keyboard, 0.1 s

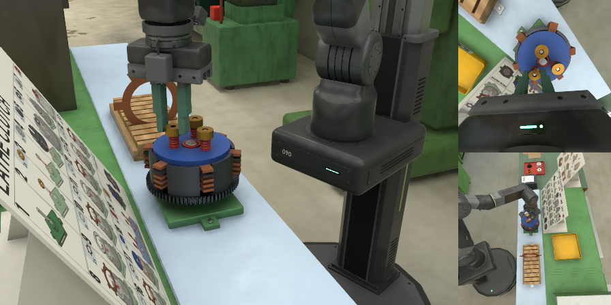R -83 286 696, 0 100 0, 95 0 -32, 24. Base. Camera 429, 0 43 90, 100 0 0

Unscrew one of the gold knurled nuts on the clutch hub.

> q10 x8
